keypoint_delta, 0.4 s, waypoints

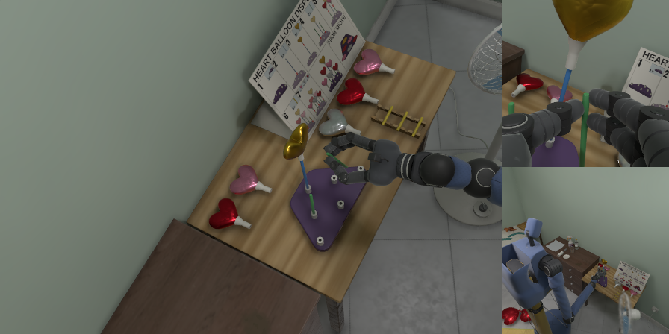R 4 1293 644, -87 33 37, 30 -26 92, 3, tips 0 -13 176, 15 12 178, -15 12 178. Base. Camera 1526, -14 89 43, 99 16 0

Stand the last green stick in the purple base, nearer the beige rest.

R510527499498453529502462519t500510496i500492497m500492497 B500501500
